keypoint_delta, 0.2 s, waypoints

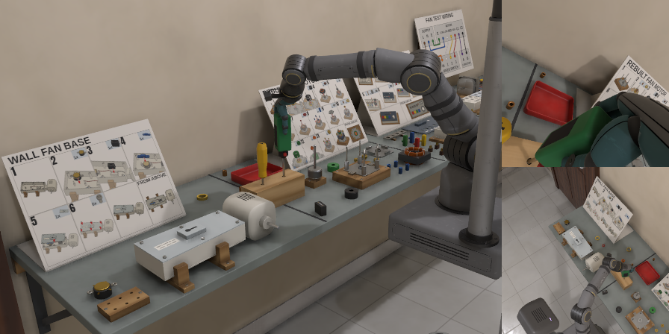R 67 481 1540, 0 100 0, -22 0 98, 36, tips 12 15 105, 19 63 105, 3 64 106. Base. Camera 703, -2 36 93, 100 5 0

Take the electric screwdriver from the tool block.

R500463500497500515504500486t503532490i499478494m500488496
